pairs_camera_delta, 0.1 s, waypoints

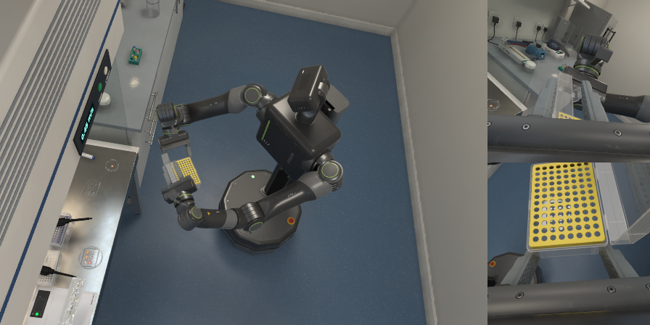R -251 4 1523, 18 92 34, -90 30 -33, 77. L -261 17 1376, -40 -81 43, 89 -45 -1, 31. Camera 2479, 17 -47 -87

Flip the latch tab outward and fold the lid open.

R: position x=+0 y=+0 z=+0 rotation rx=-0.4 ry=+0.3 rz=+0.4 grip=-10 | L: position x=-31 y=+16 z=-3 rotation rx=+8.4 ry=+17.6 rz=-7.3 grip=-31
